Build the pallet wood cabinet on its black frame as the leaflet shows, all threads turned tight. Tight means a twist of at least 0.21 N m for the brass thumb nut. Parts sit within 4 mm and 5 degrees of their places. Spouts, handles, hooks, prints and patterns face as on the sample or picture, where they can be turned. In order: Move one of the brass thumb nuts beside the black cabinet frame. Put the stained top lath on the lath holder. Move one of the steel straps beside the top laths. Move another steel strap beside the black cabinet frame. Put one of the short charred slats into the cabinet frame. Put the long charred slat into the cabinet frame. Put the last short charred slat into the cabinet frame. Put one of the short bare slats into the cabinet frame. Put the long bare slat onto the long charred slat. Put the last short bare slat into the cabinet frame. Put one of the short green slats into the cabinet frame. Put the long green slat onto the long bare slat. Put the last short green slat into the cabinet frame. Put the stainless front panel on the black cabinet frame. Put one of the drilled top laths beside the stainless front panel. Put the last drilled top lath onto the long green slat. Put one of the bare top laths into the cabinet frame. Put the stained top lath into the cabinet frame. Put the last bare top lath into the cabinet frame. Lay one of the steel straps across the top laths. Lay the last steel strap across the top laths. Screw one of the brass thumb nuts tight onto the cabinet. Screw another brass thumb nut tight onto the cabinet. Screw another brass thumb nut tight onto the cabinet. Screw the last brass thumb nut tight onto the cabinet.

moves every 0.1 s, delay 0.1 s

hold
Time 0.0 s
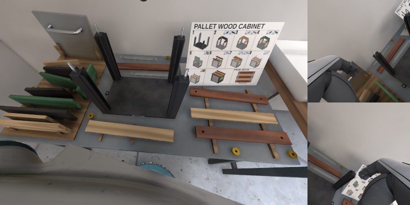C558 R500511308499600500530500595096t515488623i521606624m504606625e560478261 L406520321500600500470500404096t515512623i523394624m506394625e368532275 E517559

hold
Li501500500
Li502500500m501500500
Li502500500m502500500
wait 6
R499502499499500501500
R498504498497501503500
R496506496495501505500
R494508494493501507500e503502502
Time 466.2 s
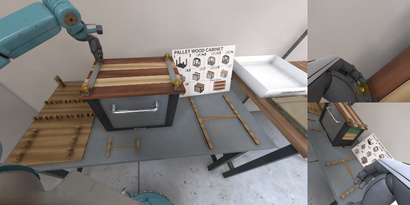C548 R627554262501600499452501588039t515520624i524574625m506574626e624537182 L434567382500600500510500400019t518471624i525435626m506439624e388537305 E520549

L502499501500516499500
L502499500500512499500t495470487m501509496
L503499500500511500500
L503499500500511500500t493470487
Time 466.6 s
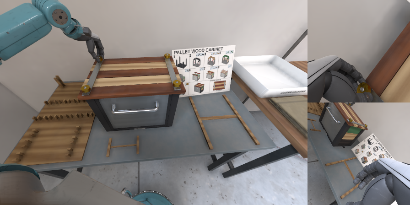C548 R627554262501600499452501588039t515520624i524574625m506574626e624537182 L434567382500600500483500401018t521470624i523435626m505439624e385538303 E520549

L503499500500511500500
L501500500500496500500t491470487
hold
hold
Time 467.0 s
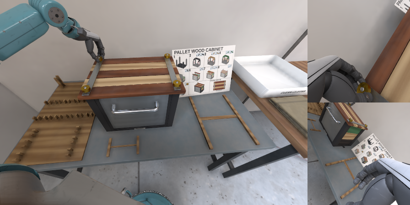C548 R627554262501600499452501588039t515520624i524574625m506574626e624537182 L434567382500600500476500403018t521471624i523435626m505439624e385538302 E520549

hold
Lt492469487m501508496
L501500500500504500500
L500500500500511500500
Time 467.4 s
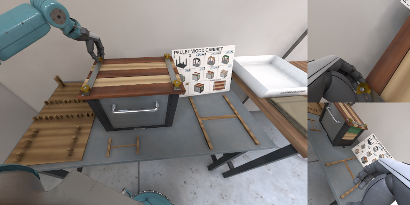C548 R627554262501600499452501588039t515520624i524574625m506574626e624537182 L433567382500600500479500402019t518471624i524435626m505438624e385538302 E520549

L500500500500515500500
L501500500500516500500t492470487m501508497
L501500500500512500500
hold
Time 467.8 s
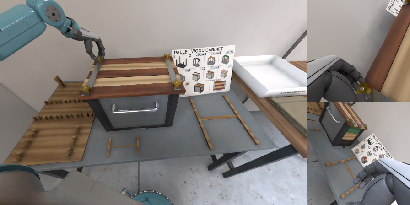C548 R627554262501600499452501588039t515520624i524574625m506574626e624537182 L433567382500600500461500408019t518471624i524435626m505439624e385538302 E520549

L501500500500503501500
Lt491470487
hold
L501499500t495484496i499511497m501504499
Lt501500500i500501500m500501500
L501498500t500501500i500499500m500499500
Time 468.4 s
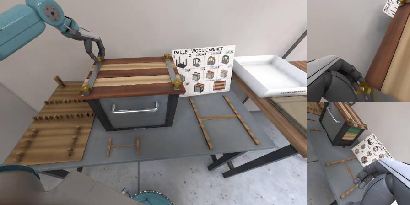C548 R627554262501600499452501588039t515520624i524574625m506574626e624537182 L433567382499600500459500409020t518471624i524434626m505439624e385538302 E520549

L502498499t499501500i499499500m500498500
L502498499t498501500i499498500m500497500
Lt499502499i500498499m500497499
Lt498507499i500493499m501491499
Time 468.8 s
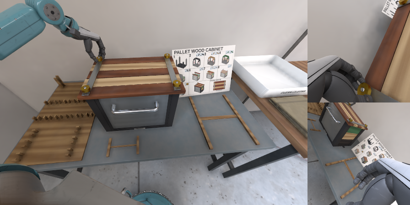C548 R627554262501600499452501588039t515520624i524574625m506574626e624537182 L434567382499600500458500409025t518474625i523432626m505435625e385538302 E520549

Li500494499m501490500
Lt498504500i500497500m501494501
hold
L499499500t499500501
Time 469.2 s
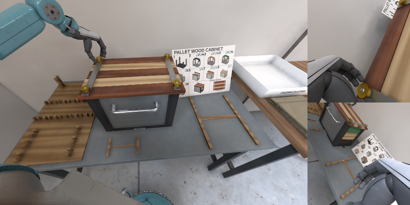C548 R627555262501600499452501588039t515520624i524574625m506574626e624537182 L434566382499600500457500410039t516480624i523426626m506426625e385538302 E520549

L499493500
L500484500t499499500
L500472498
L498463495
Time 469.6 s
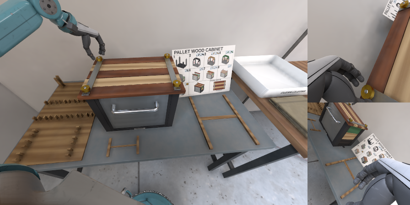C548 R627554262501600499452501588039t515520624i524574625m506574626e624537182 L433562382499600500458500409038t516480624i523427626m506426625e385537303 E520549

L496463490
L494467485
L491475481
L489485478
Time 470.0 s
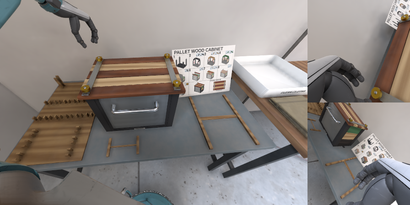C548 R627555262501600499452501588039t515520624i524574625m506574626e624537182 L431546377500600501458500409038t515479624i523427626m506426625e386533303 E520549

L489496477
L490505479499500500500
L493511485
L496512491
